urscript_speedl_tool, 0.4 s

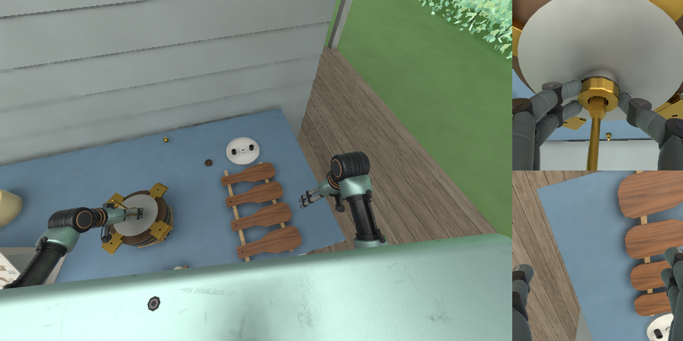R 238 670 266, 0 100 0, -99 0 -10, 126, tips 0 -75 146, 12 74 147, -12 74 147. L -476 750 247, 7 91 40, -100 6 5, 33, tips 0 27 145, 12 -22 146, -12 -23 146. Base. Camera 917, 0 87 50, 100 0 0

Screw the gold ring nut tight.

speedl(in_tool([0.000, 0.000, 0.000, 0.00, 0.00, 0.00]), a=5) # right
rq_move(0) # right
set_thumb([0.000, 0.000, 0.000]) # right
set_index([0.000, 0.000, 0.000]) # right
set_middle([0.000, 0.000, 0.000]) # right
speedl(in_tool([0.000, 0.005, 0.000, 0.60, 0.08, 1.35]), a=5) # left
rq_move(219) # left
set_thumb([0.000, 0.000, 0.000]) # left
set_index([0.000, 0.000, 0.000]) # left
set_middle([0.000, 0.000, 0.000]) # left
set_base([0.000, 0.000, 0.000])
